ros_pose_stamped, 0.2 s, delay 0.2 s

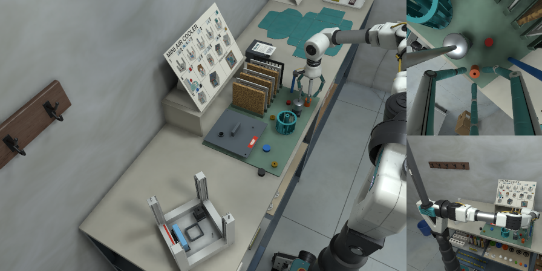R 350 -659 65, -7 -2 -100, 24 -97 0, 44, tips 0 -28 199, 25 14 199, -25 14 199. Base. Camera 160 542 1217, 36 -52 -78, -87 -49 -7
pose: {position: {x: 0.3497, y: -0.6589, z: 0.0651}, orientation: {x: 0.992, y: 0.123, z: -0.034, w: 0.004}}
gripper: {position: 0.0445}
thumb: {thumb_x: 0.0000, thumb_y: -0.0282, thumb_z: 0.1993}
index: {index_x: 0.0250, index_y: 0.0145, index_z: 0.1995}
middle: {middle_x: -0.0249, middle_y: 0.0144, middle_z: 0.1993}
base: {forward: 0.0000, left: 0.0000, turn_left: 0.000}

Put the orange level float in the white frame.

pose: {position: {x: 0.3479, y: -0.6594, z: 0.0464}, orientation: {x: 0.992, y: 0.123, z: -0.034, w: 0.004}}
gripper: {position: 0.0307}
thumb: {thumb_x: 0.0000, thumb_y: -0.0206, thumb_z: 0.1993}
index: {index_x: 0.0186, index_y: 0.0106, index_z: 0.1995}
middle: {middle_x: -0.0186, middle_y: 0.0112, middle_z: 0.1993}
base: {forward: 0.0000, left: 0.0001, turn_left: 0.000}
